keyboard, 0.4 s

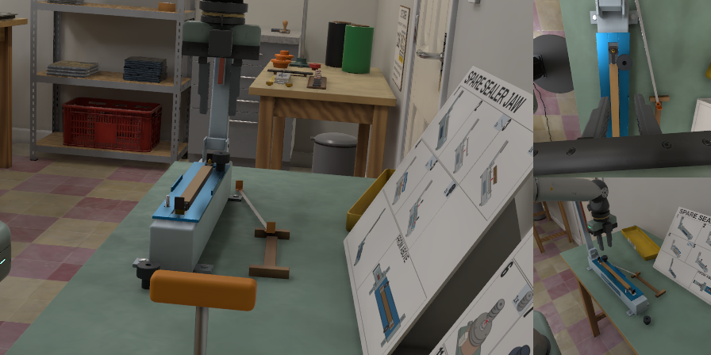R -58 189 1216, 0 100 -1, 100 0 0, 31. Base. Camera 360, 2 23 97, 100 -7 0

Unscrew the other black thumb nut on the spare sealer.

> d6 f30 w32 e2
